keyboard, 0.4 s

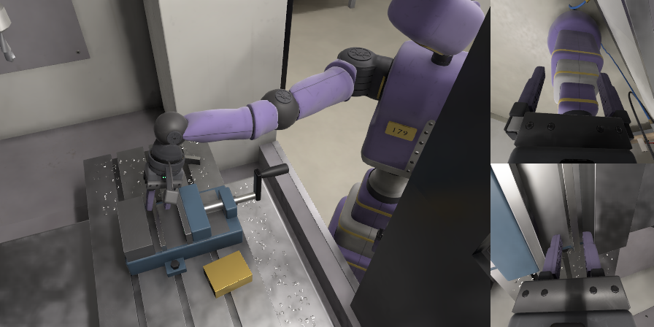R -179 670 498, -25 93 -25, -89 -32 -31, 27. L 349 848 485, 0 100 0, -90 0 44, 68. Camera 1210, 0 74 67, 100 0 0

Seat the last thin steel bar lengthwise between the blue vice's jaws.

R> d20 r35 w7 z3
